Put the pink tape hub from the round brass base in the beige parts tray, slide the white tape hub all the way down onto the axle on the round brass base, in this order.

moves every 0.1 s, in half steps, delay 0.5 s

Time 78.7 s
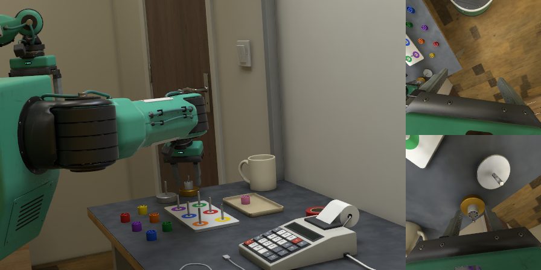C510 R482616733506597525403500525050e487551627 L389547691501600500403501525110e303508657

R497440492
R497464494
R499482496
hold
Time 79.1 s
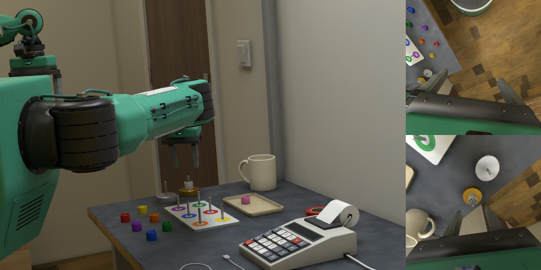C510 R482599732507597525403500525050e491542625 L389547691501600500403501525110e303508657

hold
hold
hold
hold
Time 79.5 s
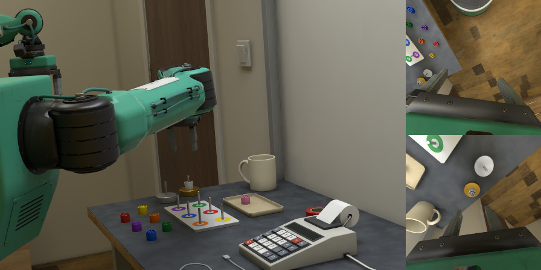C510 R482591731506597525403500525050e491538625 L389547691501600500403501525110e303508657

R500498497
hold
hold
hold
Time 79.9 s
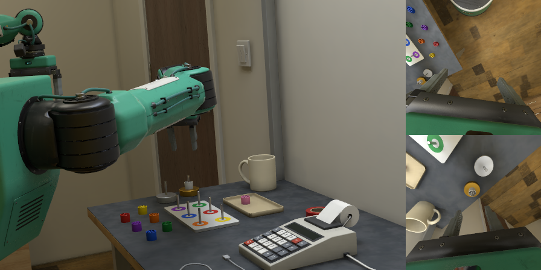C510 R482591731506597525403500525050e491538624 L389547691501600500403501525110e303508657

hold
hold
hold
hold
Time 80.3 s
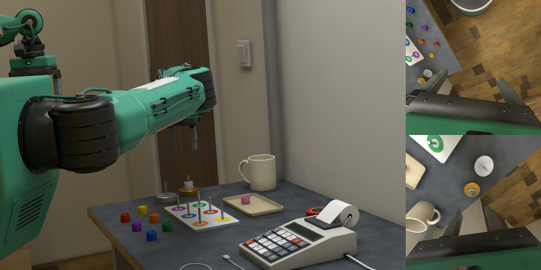C510 R482591731506597525403500525050e491538624 L389547691501600500403501525110e303508657

done
